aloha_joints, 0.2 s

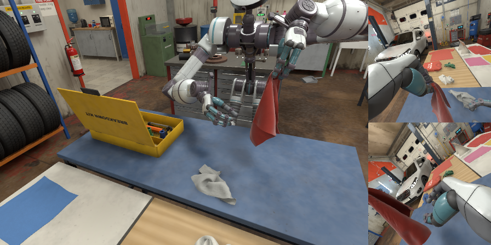R joints 67 30 -46 109 35 -37 96, 780 90 213, 14 95 -28, 99 -14 1, 36, tips 21 30 153, 30 86 155, 6 86 155. L joints 133 62 -90 116 58 -70 86, 771 246 410, 34 -25 -91, -90 -35 -24, 0, tips 20 -48 154, 30 -63 155, 6 -60 154. Torso joints 456. Base. Camera 1564 294 668, -76 -41 -51, -44 89 -7
[2.330, 1.081, -1.571, 2.028, 1.017, -1.224, 1.499, 0.00, 0.020, -0.048, 0.154, 0.030, -0.063, 0.155, 0.006, -0.060, 0.154, 1.167, 0.528, -0.802, 1.896, 0.618, -0.642, 1.681, 0.30, 0.021, 0.030, 0.153, 0.030, 0.086, 0.155, 0.006, 0.086, 0.155, 0.456, 0.000, 0.000, 0.000]

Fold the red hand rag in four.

[2.360, 1.059, -1.597, 2.036, 0.988, -1.290, 1.584, 0.00, 0.023, -0.069, 0.147, 0.029, -0.049, 0.150, 0.007, -0.054, 0.151, 1.133, 0.467, -0.756, 1.908, 0.509, -0.683, 1.741, 0.30, 0.021, 0.030, 0.153, 0.030, 0.086, 0.155, 0.006, 0.086, 0.155, 0.454, 0.000, 0.000, 0.000]
